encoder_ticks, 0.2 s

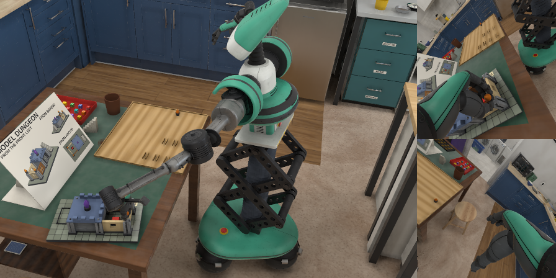R joints 16 55 43 139 82 -114 18, 336 -341 316, 1 0 -100, 98 20 1, 96, tips 15 -12 123, 21 106 124, 4 106 125, -13 107 122, -28 104 102. L joints 84 92 -95 37 139 -98 -123, 261 697 115, 2 -1 -100, -42 91 -1, 11, tips 16 -32 124, 24 -60 126, 6 -57 125, -10 -43 56, -22 -41 51. Torso joints 218. Base. Camera -383 1481 1255, 31 -72 -62, -90 -42 4
2225,2676,2541,3633,2979,755,2255,96,15,-12,123,21,106,124,4,106,125,-13,107,122,-28,104,102,3005,3095,964,2471,3626,929,654,11,16,-32,124,24,-60,126,6,-57,125,-10,-43,56,-22,-41,51,218,0,0,2048

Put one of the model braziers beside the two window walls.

2225,2676,2541,3633,2979,755,2255,96,15,-12,123,21,106,124,4,106,125,-13,107,122,-28,104,102,3005,3096,965,2477,3621,934,657,0,18,-45,121,22,-50,122,6,-53,124,-10,-43,56,-21,-41,52,218,0,0,2048
